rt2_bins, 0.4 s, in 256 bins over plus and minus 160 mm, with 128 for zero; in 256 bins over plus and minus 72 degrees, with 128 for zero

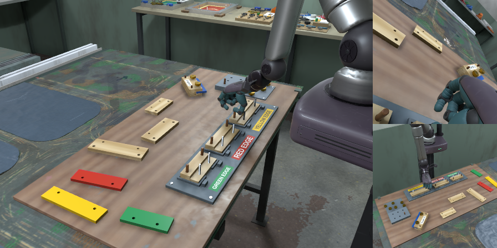R 454 -111 46, 10 -5 -99, 99 -1 10, 8, tips 17 30 100, 18 64 108, 6 44 74, -10 41 66, -22 39 59. Base. Camera -96 808 602, 55 -67 -50, -77 -64 1

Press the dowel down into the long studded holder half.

0 129 128 137 128 128 128 214 129 128 127 128 128 128 128 128 128 128 128 128 128 128 128 128 128 128
